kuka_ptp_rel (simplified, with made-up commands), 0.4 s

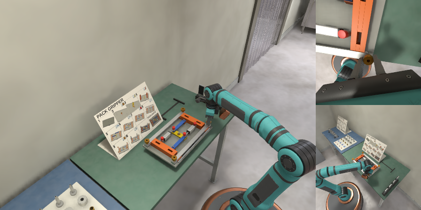R joints 25 -17 116 0 81 132, 442 -179 106, 0 0 -100, 39 -92 0, 28. Base. Camera -21 850 1130, 50 -59 -63, -77 -63 -2

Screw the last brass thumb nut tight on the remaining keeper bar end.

PTP_REL {A1 0.02, A2 -0.03, A3 0.03, A4 -0.05, A5 0.03, A6 0.19}
GRIP(22.1)
